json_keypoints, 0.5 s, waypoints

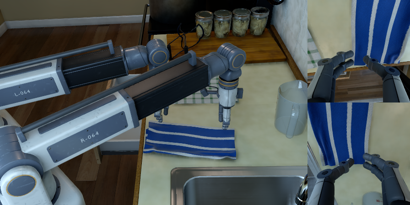R 658 -315 969, -2 -1 -100, 77 64 -3, 19, tips 0 -19 144, 12 18 146, -12 17 146. L 539 -134 969, -1 -1 -100, -82 -57 1, 21, tips 0 19 145, 12 -19 146, -12 -19 146. Camera -27 -782 1693, 50 61 -61, 73 -67 -7
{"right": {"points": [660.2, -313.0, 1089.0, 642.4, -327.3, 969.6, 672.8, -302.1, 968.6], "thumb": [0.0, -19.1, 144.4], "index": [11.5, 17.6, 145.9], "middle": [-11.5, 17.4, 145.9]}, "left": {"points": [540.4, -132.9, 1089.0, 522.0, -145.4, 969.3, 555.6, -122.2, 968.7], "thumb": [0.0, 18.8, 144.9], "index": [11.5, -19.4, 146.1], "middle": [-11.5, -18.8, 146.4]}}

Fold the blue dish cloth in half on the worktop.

{"right": {"points": [663.4, -302.5, 1055.8, 646.6, -317.1, 936.6, 672.7, -294.3, 935.2], "thumb": [0.0, -17.8, 145.2], "index": [11.5, 17.1, 146.7], "middle": [-11.5, 17.0, 146.7]}, "left": {"points": [537.6, -129.3, 1056.3, 518.0, -141.8, 936.8, 552.3, -119.4, 935.9], "thumb": [0.0, 19.8, 145.0], "index": [11.5, -18.4, 146.1], "middle": [-11.5, -19.0, 146.4]}}
